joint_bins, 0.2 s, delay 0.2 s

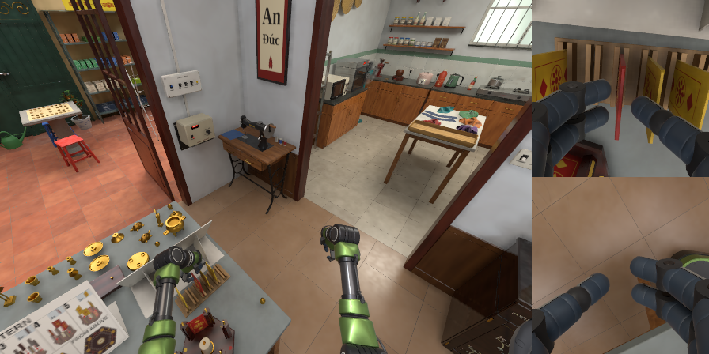R joints 13 11 93 12 -66 149, 594 -339 1028, 2 -14 -99, -97 -23 1, 16, tips 0 -17 145, 12 16 147, -12 16 147. L joints 7 12 80 29 -67 114, 602 252 955, 7 13 -99, 64 -76 -5, 15, tips 0 17 146, 12 -16 147, -12 -16 147. Torso joints 822. Base. Head -6 38. Camera 120 -10 1841, 78 -9 -62, -11 -99 0

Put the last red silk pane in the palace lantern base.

128 128 128 128 128 128 32 128 128 128 128 128 128 128 128 128 128 128 126 127 130 127 31 128 128 128 128 128 128 128 128 128 128 128 128 128 128 128
